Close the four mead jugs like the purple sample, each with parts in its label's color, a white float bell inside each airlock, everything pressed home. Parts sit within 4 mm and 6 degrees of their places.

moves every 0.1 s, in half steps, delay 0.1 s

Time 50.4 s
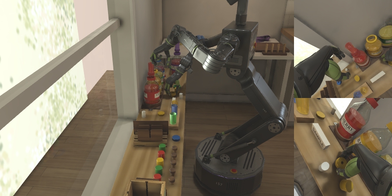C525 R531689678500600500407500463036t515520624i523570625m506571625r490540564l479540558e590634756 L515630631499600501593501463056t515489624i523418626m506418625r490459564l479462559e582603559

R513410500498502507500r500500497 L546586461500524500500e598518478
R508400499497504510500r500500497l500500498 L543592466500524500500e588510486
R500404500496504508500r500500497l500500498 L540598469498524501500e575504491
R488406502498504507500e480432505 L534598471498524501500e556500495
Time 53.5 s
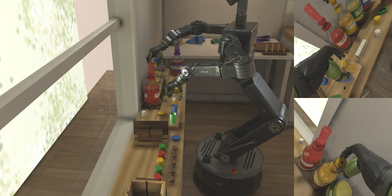C525 R502640681480598493407479472035t515520624i524570625m506571625r490543556l478541551e582600753 L531672617500600500573500432056t515489624i523418626m506418625r490459566l478461560e607606555

R493500498510500475500
R490504495509500476500
R490506497506500481500
R496502499502500489500
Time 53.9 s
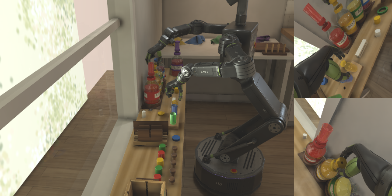C525 R501641681497600498404496471035t515520624i524570625m506571625r490543556l478541551e579598743 L531672617500600500573500432056t515489624i523418626m506418625r490459566l478461560e607606555

hold
R501498502
hold
R503500501t501513498i499494499m499493498 L501502502t500495500i500505500m500505500
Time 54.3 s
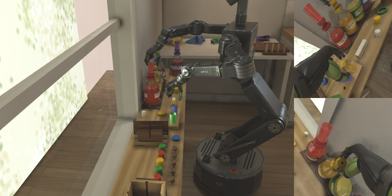C525 R500642681500600499404500471035t515520624i524570625m506571625r490543556l478541551e579598742 L531671617500600500573500432056t515489624i523418626m506418625r490459566l478461560e607606555

R503504501t500504500i500498500m500498500 L503528501
R503510501t500499500i500501500m500501500 L503552501t500495500i500505500m500505500
R503512501t500497500i500503500m500503500 L503550501t500496500i500505500m500505500
R503508501t500496500i500505500m500505500 L503534501t500496500i500505500m500504500
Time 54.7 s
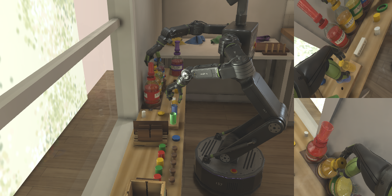C525 R500643681500600499404500471039t515518624i524571625m506572626r490543556l478541551e579599742 L531679617500600500573500432045t515484624i523423626m506423625r490459566l478461560e603605555

Rt500493500i500509500m500509500r500498504l500500503 L503516501t500496500i500505500m500504500
R504492501t500495500m500507500r500499503l500499503 Lt500496500i500506500m500504500
R504470501t500498500r500498507l501498505 L503498501t500496500i500506500m500504500
R508450499i500502500r500499505l500499503e500464494 Lt500496500i500506500m500504500
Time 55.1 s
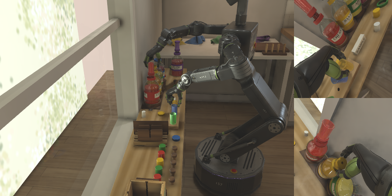C525 R500644681500600499404500471053t515512624i524579625m506580626r490542559l478541553e579599742 L531683617500600500573500432036t515479624i523429626m506428625r490459566l478461560e602605555

R544452491t500501500r500500504e506448517 Lt500501500i500501500m500504500
R581466482502500499500r500500502l500500502e510456535 Lt500501500m500504501
R597494481r500500502 Lm500505500
R599520480 L503490501t500494499i500504499m500500499
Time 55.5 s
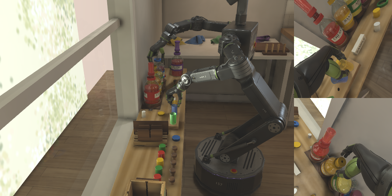C525 R509635678500600500404500471054t515513624i524581625m506581626r490541564l478540557e581591746 L531683617500600500573500432033t515480625i523432626m506433625r490459566l478461560e602605555

R591546481l500500502e502522525 L501454502t501487497i500507498m500502498r500500498l501500498e518502498
R579564483e498538513 L500416506t501482496i499508498m500505498r500500497e529500498
R569578484l501500501e498546507 L495400523503500501500t501487498m500505499r500500497l501500497e513502502
R562584489e497572503 L487404543503500503500t501487497i499508498m499506498r500500497e487504500
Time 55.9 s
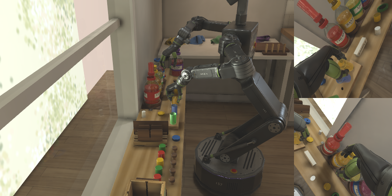C525 R528644674499600500404499471053t515513624i524581625m506581626r490541566l478540559e582594753 L531673617500600500573501432029t515477624i524433625m506433625r490459564l479461558e606605555

R552590490e503606501 L479410556504500505500t502485497i499509498m499507497r500500497l501500498e462504501
R545594490e508614497 L475414562504500505500t502483496i499510497r500500497l500500498e449502505
R540594492e517614494 L474418566506500506500r500500497l500500498e439500508
R536592494e526614491 L473422569506500506500t501488498i499507499m500504499l500500498e427496511
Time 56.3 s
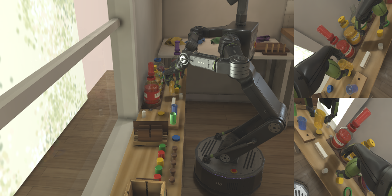C525 R540667671500600500404500471053t515513624i524581625m506581626r490541566l479540559e584620753 L526651630496600504573506432029t515477624i524434625m506434625r490460560l479461555e595606556

R530576494e525584491 L472426571504502505500r500499497l500499498e417492516
R522558497e521558493 L471428574504500505500l500499498
R511530500e513532495 L468434577506500504500i499507498
Re505512496 L464440580506500506500
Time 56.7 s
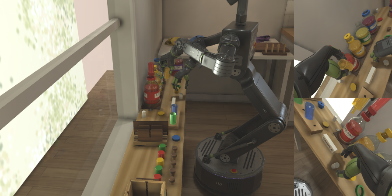C525 R546682670500600500404500471053t515513624i524581625m506581626r490541566l479540559e589634752 L520636646492599508573511432029t515477624i524433626m506433625r490459557l478460552e576603561

R501498502 L464446585505500507500r499499499l500499499
L462454585504500505500
L459466589505500507500
L457478589505500507500
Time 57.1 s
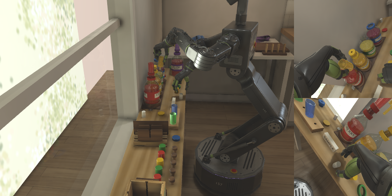C525 R545683670500600500404500471053t515513624i524581625m506581626r490541566l479540559e589634752 L511625665488599511572516433029t515477624i524433626m506433625r490458556l478459551e556597574

L464494574504500505500t501486497i498508498m500505498r500499500
L474504554504500505500t502485496i498509497m500506497
L488504527t502483496i498510497m500507497
Lt501488498i499507498m500504499
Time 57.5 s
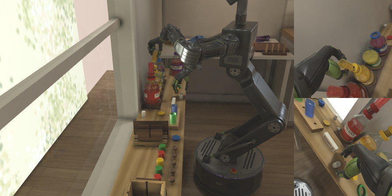C525 R545683670500600500404500471053t515513624i524581625m506581626r490541566l479540559e589634752 L503625679485598514571520433029t515477624i523433625m506434624r490457556l478459551e547596583

hold
hold
hold
hold
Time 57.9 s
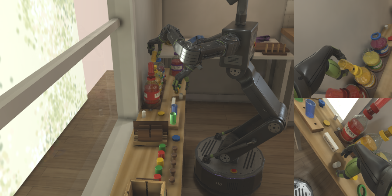C525 R546683670500600500404500471053t515513624i524581625m506581626r490541566l479540559e589634752 L503624679485598515571521433029t515478625i523433625m506433625r490457556l478459551e547596583

L501506502501500497500
L501512502502500493500
L502514499
L502510499
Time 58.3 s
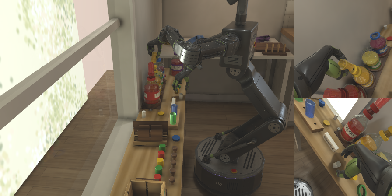C525 R545683670500600500404500471053t515513624i524581625m506581626r490541566l479540559e589634752 L503627680488598515572519433029t515478625i523433625m506433625r490457556l478459551e547597583

L508506497500500500500
L509500497497500497500
L499500504490500489500e487484517
L488498515483500483500
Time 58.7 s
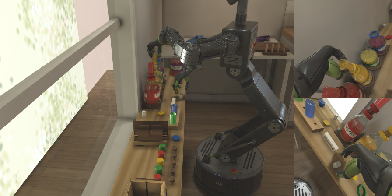C525 R546683670500600500404500471053t515513624i524581625m506581626r490541566l479540559e589634752 L504628679492599512573514433029t515478625i523433625m506433625r490457556l478459551e546596584

L487500517483500481500
L489504517486500484500
L494502508491500493500
hold
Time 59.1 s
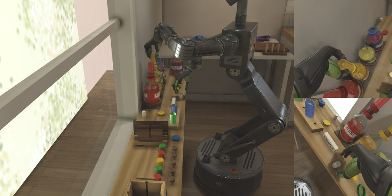C525 R545683670500600500404500471053t515513624i524581625m506581626r490541566l479540559e588635752 L501630682503600501573498432029t515478625i523433625m506433625r490457556l478459551e541593592

L504496499500500500500
hold
hold
L503512501t501485497i499509498m500506498
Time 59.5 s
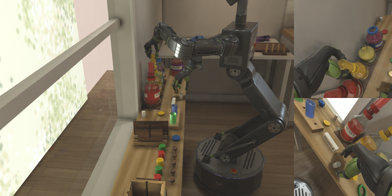C525 R546683670500600500404500471053t515513624i524581625m506581626r490541566l479540559e588635752 L501629681503600501573498432029t515478625i523433625m506433625r490457556l478459551e541593592

L503526501t502477494i499512497m500509497
L503532501t502476493i498513496m500510496
L503528501t502475493i498515496m500511496
L504530499t503473492i498515496m500512496
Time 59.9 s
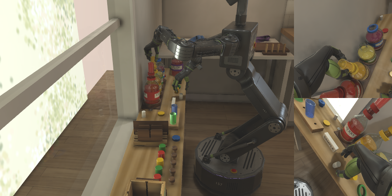C525 R546683670500600500404500471053t515513624i524581625m506581626r490541566l479540559e588635752 L501634682502600502573500432028t515477624i523434625m506434624r490457556l478459551e541595591

L504538499t503470490i498517495m500513496
L502538499t504466488i498517494m499514495
Lt504465487i497518494m499515494
hold
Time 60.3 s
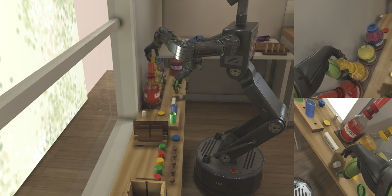C525 R546683670500600500404500471053t515513624i524581625m506581626r490541566l479540559e588635752 L501636682502600502573500432027t515477624i524435625m505435624r490457556l478459551e541596591

hold
R497518503t500505500i500495500m500495500e511520496 L503512497t502482496i499509498m500508498
R495538504e521540495 L503502497t500499500i501500500m500500501
R497538503t500505500i500495500m500494500e518534496 L502502499t500502500i500498500m500498500
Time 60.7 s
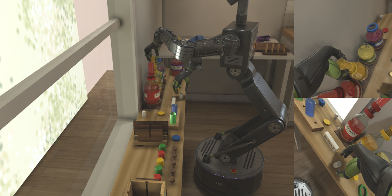C525 R545687670500600500404500471046t515516624i524577625m506577626r490541566l479540559e591639751 L501635682503600502573499432029t515478625i524434625m505435624r490457556l478459551e541595591

R501526502t500504500i500495500m500494500e509518497 Lt500503500i500496500m500496500
R503510501t500504500i500495500m500494500 L504498501t500507500i500488500m500490500r500501502l500501501
Rt500504500i500495500m500494500 L504488501t500507500i500489500m500490501r500501504l501503503
Rt500504500i500495500m500494500 L504456501t500503500i499494500m501494501l501502505
